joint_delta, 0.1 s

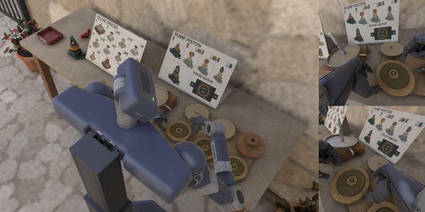R joints 45 40 -83 97 52 -58 20, 453 -4 52, -21 36 -91, 87 49 0, 24, tips 15 20 124, 15 74 125, 6 44 73, -10 40 65, -21 39 59. L joints 72 50 -129 127 -5 -77 113, 381 123 52, 21 -37 -91, -87 -49 0, 24, tips 15 -20 124, 15 -74 125, 6 -44 73, -10 -40 65, -22 -39 59. Torso joints 638. Base. Camera -357 -465 1315, 49 42 -76, 65 -76 0

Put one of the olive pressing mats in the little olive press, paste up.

R517475481473494527465492t501504499i500497499m500500500r500500500l500500500 L508487463462464530524492t501496499i501503499m500500500l500500500 B500500500
